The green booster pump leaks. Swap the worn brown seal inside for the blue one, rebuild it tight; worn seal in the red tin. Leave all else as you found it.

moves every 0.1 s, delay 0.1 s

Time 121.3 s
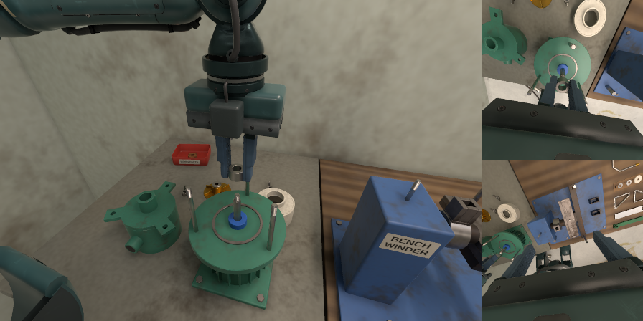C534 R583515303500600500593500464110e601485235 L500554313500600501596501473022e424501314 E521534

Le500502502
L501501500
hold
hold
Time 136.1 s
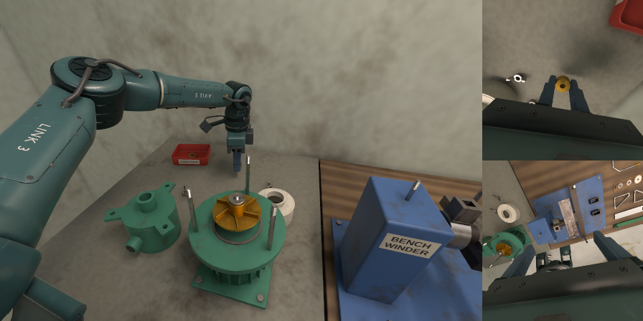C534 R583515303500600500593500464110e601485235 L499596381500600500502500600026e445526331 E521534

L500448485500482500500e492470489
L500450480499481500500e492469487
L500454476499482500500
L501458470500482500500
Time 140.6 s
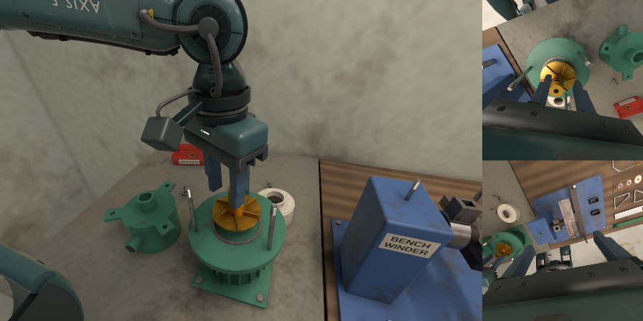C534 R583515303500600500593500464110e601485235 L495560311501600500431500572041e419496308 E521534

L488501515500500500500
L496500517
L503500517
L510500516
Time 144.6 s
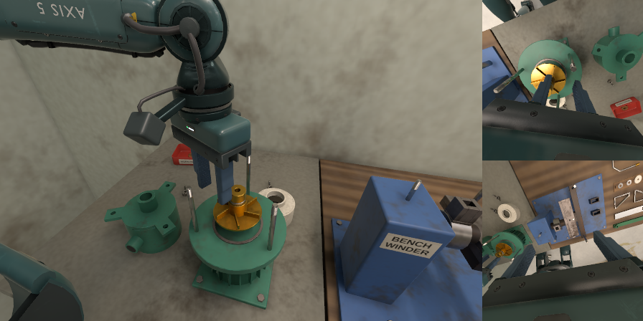C534 R583515303500600500593500464110e601485235 L490560313500600499431501573040e415500308 E521534

L511500516e510495503
L510500513
L506500512
L510500511
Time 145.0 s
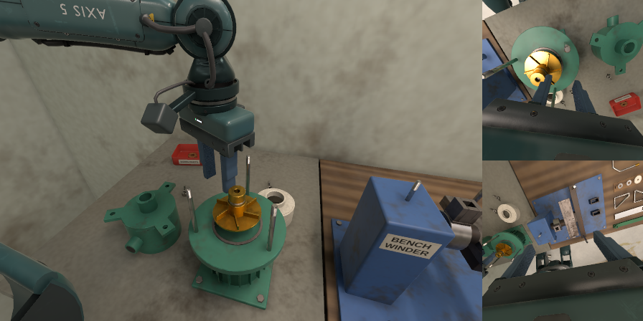C534 R583515303500600500593500464110e601485235 L492560320500600500431500572040e417499309 E521534

L518500507
L522500497
L519500488
L511500481
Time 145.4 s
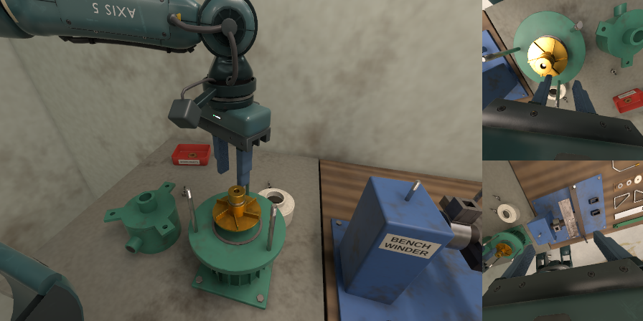C535 R583515303500600500593500464110e601485234 L499560322500600500431500572040e424498311 E521534

L504500479
L500499486
L500500495
hold
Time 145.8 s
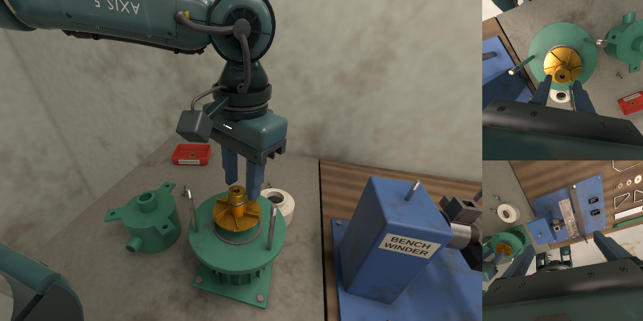C534 R583515303500600500593500464110e601485235 L502560315500600500431500572040e427496311 E521534

L500500500
L499500499500500500496
L496501495
L493502491
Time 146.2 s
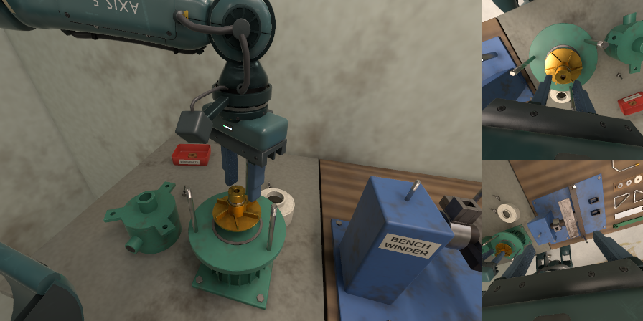C534 R583515303500600500593500464110e601485235 L502560314500600500431500572040e426496311 E521534

L494501493
hold
L500500500
L500500500500500500464
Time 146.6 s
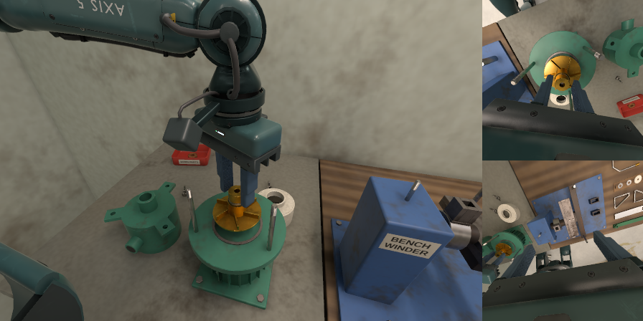C534 R583515303500600500593500464110e601485235 L500561312500600500431500572036e424496310 E521534

hold
hold
hold
L500500500500503500500
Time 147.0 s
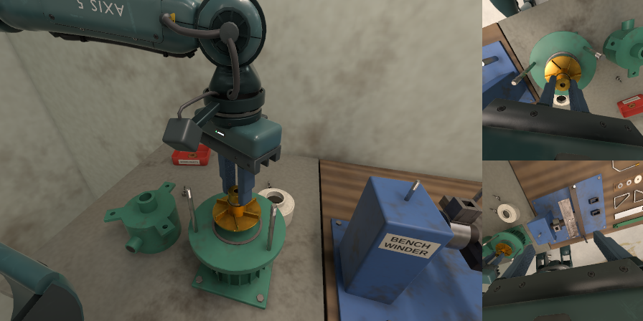C534 R583515303500600500593500464110e601485235 L500561312500600500431500572024e424496310 E521534

L500500501500521500500e500503502
L500500501500540501500
L499500501501549501500
L499500501501550500500
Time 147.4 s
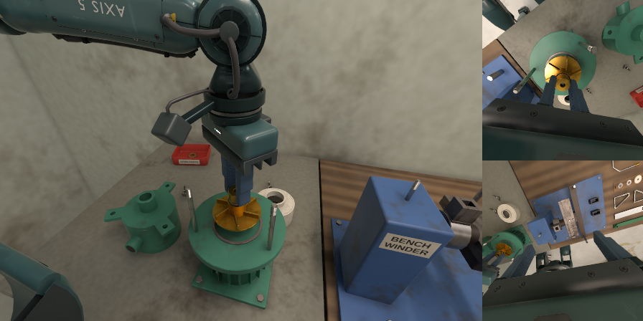C534 R583515303500600500593500464110e601485235 L500561312500600500455500589024e424498311 E521534

L499500501501551500500e499512509
L499500501501551500500
L499500501501551500500
L499500501501552500500e501512507
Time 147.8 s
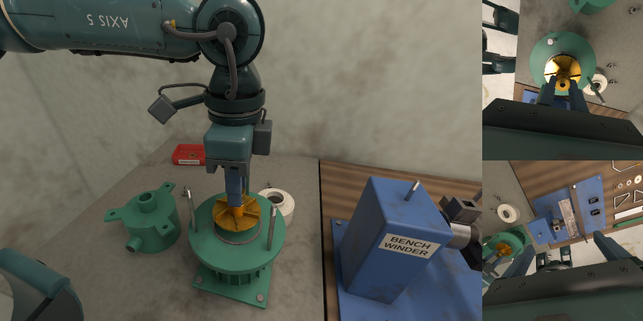C534 R583515303500600500593500464110e601485235 L500561311500600499527501596024e424504316 E521534

L499500502501552500500
L499500502501550500500
L499500502501551500500e501511507
L499500502501551500500
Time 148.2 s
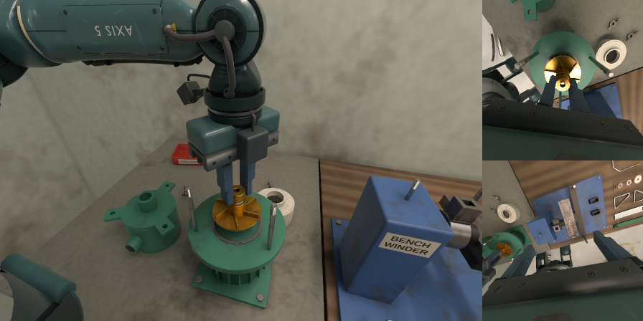C534 R583515303500600500593500464110e601485235 L500561311500600499586501551024e424509319 E521534

L500500502501551500500
L500500502501551500500e501509505
L500500502501551500500
L500500502501551500500
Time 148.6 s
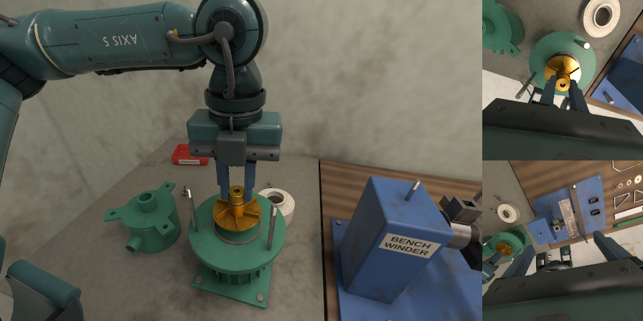C534 R583515303500600500593500464110e601485235 L500561311499600499598500479024e425514322 E521534

L500500502501551499500e501510505
L500500502501547499500
L500500502501530499500
L500500502501513500500
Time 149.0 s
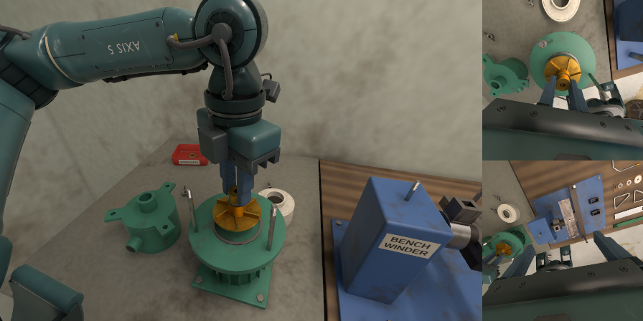C534 R583515303500600500593500464110e601485235 L500561311500600499559500419024e426518324 E521534

hold
hold
L499500501501502500517
hold
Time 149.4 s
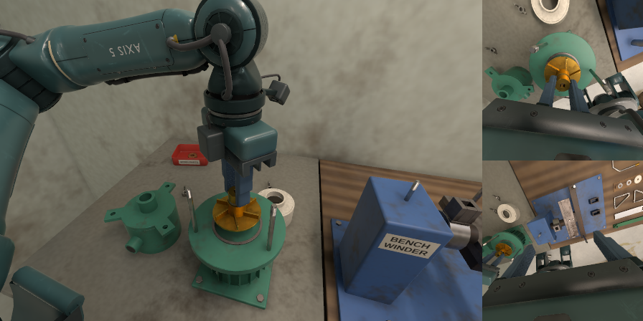C534 R583515303500600500593500464110e601485235 L500561311500600500551500414025e426519325 E521534

L500500501500501500500
hold
L500498500
L500488499
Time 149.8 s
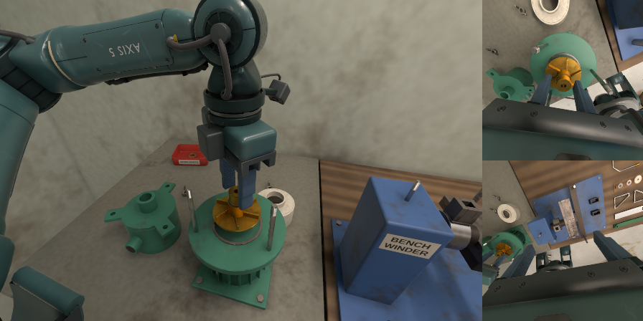C534 R583515303500600500593500464110e601485235 L500561312500600500550500413042e426519325 E521534

L501476501500498500506
L506470508500491500500
L512472517500484500509e512483496
L520481528500479500500e518486498
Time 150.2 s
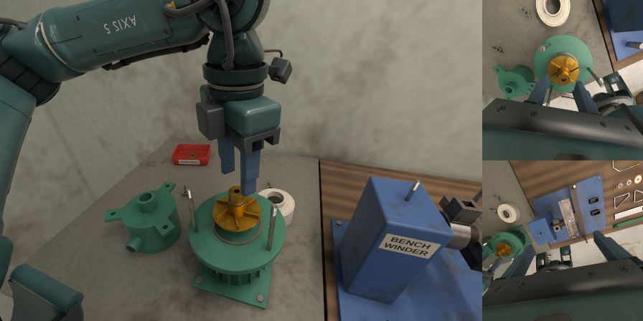C534 R583515303500600500593500464110e601485235 L501552313500600500554500416048e428515324 E521534

L526492537500477500507e525493502
L529506541500476500500e527500506
L528517540500476500503e526504507
L524528536501476500500
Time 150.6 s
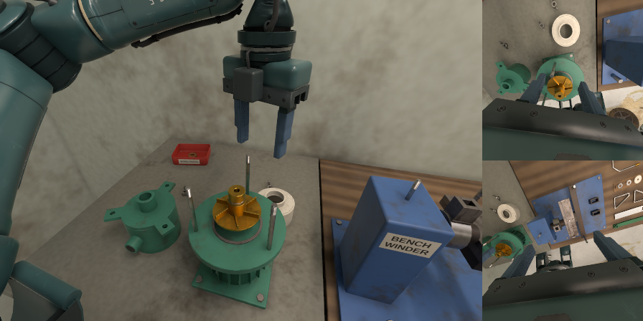C534 R583515302500600500593500464110e601485235 L511548327500600499578500438062e437512324 E521534

L520536530501476499500
L516544523501476499500
L512549517500476500500
L508551511500476500500
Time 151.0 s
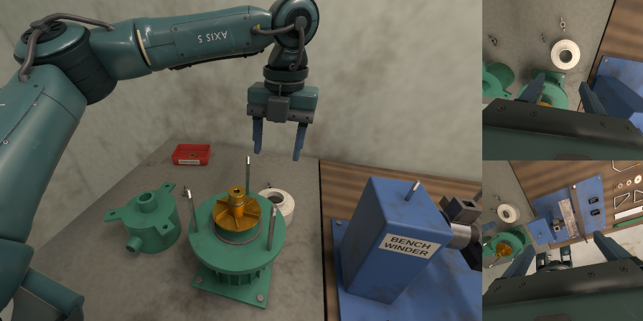C534 R583515303500600500593500464110e601485235 L520563340500600500595500470065e446517328 E521534

L505550507501477499500e502516505
L503543503501480499500
L501534501500484500500
L500519501500491500500
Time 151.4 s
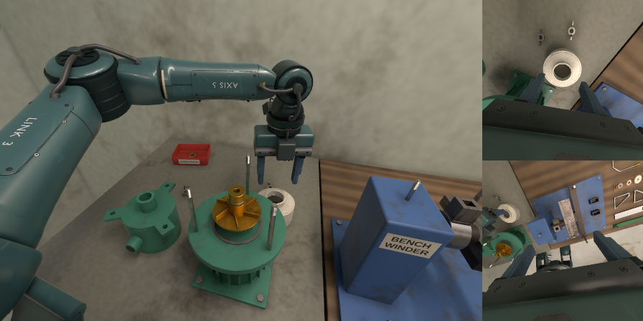C534 R583515303500600500593500464110e601485235 L522583344500600500600500503065e448524330 E521534

hold
hold
hold
L500512499
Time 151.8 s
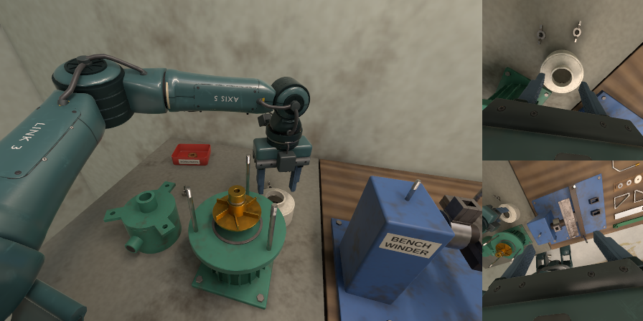C534 R583515303500600500593500464110e601485235 L522588344500600500599500511065e448526331 E521534

L500522499
L500520499
L500509500
L500503500
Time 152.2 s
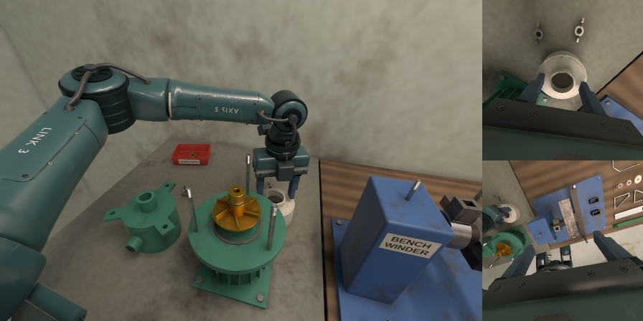C535 R583515303500600500593500464110e601485234 L522594343500600500599500511065e448529331 E521534

hold
hold
L500500500500500500460
L500500500500500500460
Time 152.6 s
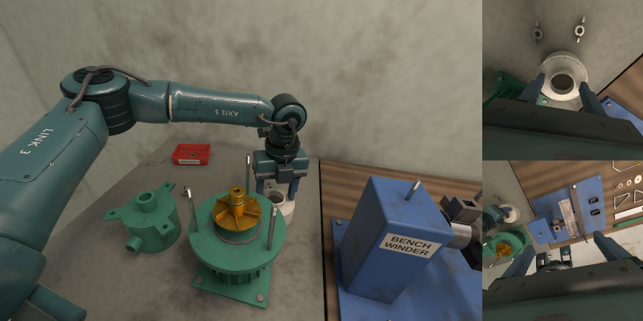C534 R583515303500600500593500464110e601485235 L522595343500600500599500510065e448530331 E521534

L500500500500500500460
L500500500500500500460
L500500500500500500490
L500500500500500500490
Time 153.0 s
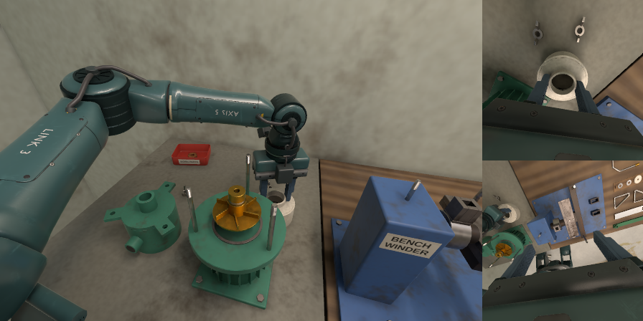C534 R583515303500600500593500464110e601485235 L522595343500600500599500510048e448530331 E521534

L500498500500500500490
L500488500
L500474500
L500461500
L500452499
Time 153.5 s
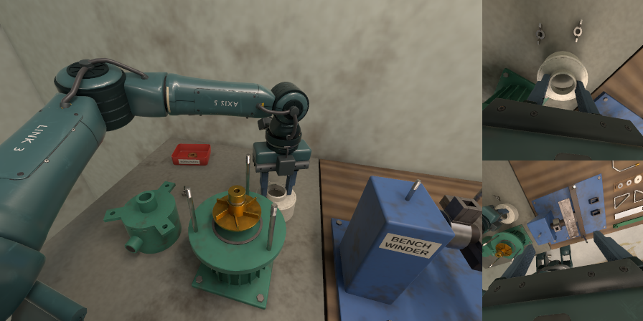C534 R583515303500600500593500464110e601485235 L522588343500600500599500511048e448528331 E521534

L500448499e501476493
L500447500e502476492
L500447500e504476491
L499448498e504477490
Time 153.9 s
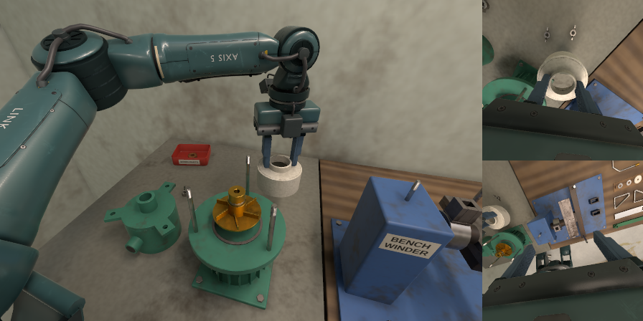C534 R583515303500600500593500464110e601485235 L522566343500600500599500510048e448518328 E521534

L497448496
L495449492
L490452485
L485457478e488475485
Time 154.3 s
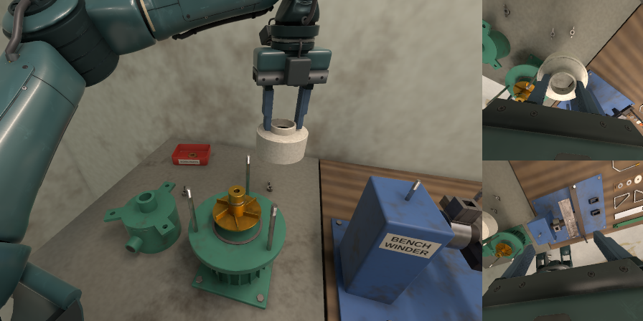C534 R583515303500600500593500464110e601485235 L520544341500600500599500510048e449509324 E521534

L479466471e479474482
L475474464e473481484
L473486460e470490489
L472496459e468496491
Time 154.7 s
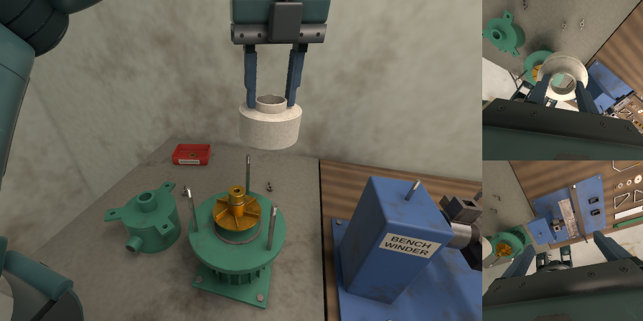C534 R583515303500600500593500464110e601485235 L511530328500600501599500511048e441499317 E521534

L474510463e469502494
L478522469499500500500e473508497
L486536480e480513502
L493545490e487516507
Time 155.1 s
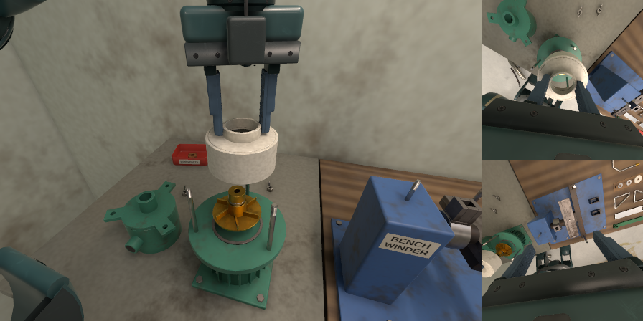C534 R583515303500600500593500464110e601485235 L501536313500600501599500510048e429499314 E521534

L498541497e493514508
L500530499e497510506
L500515500
L500505500
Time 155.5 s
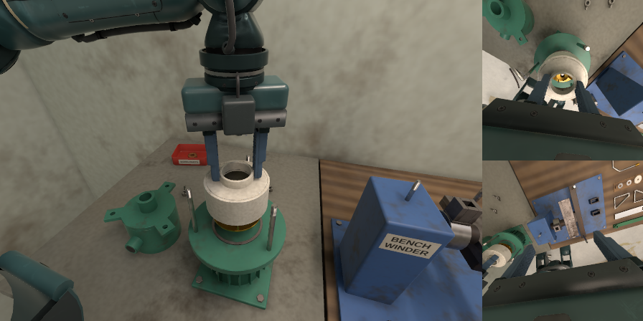C534 R583515303500600500593500464110e601485235 L500551311500600500599500510048e425505317 E521534

hold
hold
L501508500
L501517500
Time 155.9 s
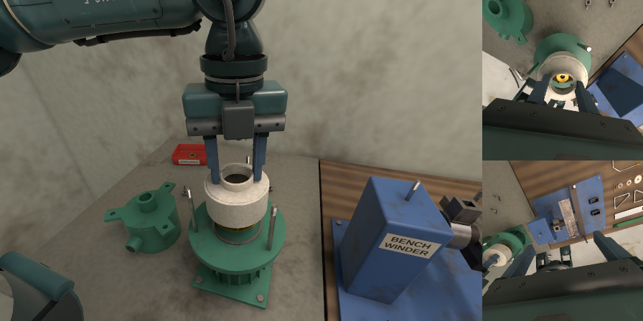C534 R583515303500600500593500464110e601485235 L500552311500600500599500511048e425506317 E521534

L500522501
L499522500
L500516500
L500510500
